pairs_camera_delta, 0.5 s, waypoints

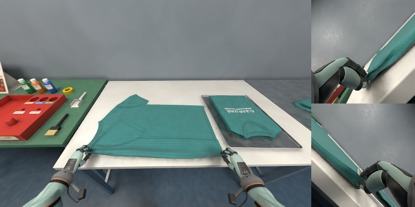R 312 238 483, 0 16 99, 0 -99 16, 0, tips 15 35 103, 18 48 105, 4 46 104. L -309 230 491, 0 16 99, 0 99 -16, 3, tips 14 -33 104, 17 -48 105, 4 -48 105. Base. Head 0 30. Camera 520, 0 -76 -65

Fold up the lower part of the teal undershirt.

R: position x=+13 y=+0 z=-15 rotation rx=-2.0 ry=+0.0 rz=+0.0 grip=+21 thumb thumb_x=-2 thumb_y=-12 thumb_z=+1 index index_x=-1 index_y=+7 index_z=+0 middle middle_x=-1 middle_y=+10 middle_z=+1 | L: position x=-11 y=+0 z=-15 rotation rx=-1.9 ry=+0.0 rz=+0.0 grip=+19 thumb thumb_x=-2 thumb_y=+10 thumb_z=+1 index index_x=+1 index_y=-8 index_z=+0 middle middle_x=-1 middle_y=-6 middle_z=+0 | base forward=+0 left=+0 turn_left=+0.0
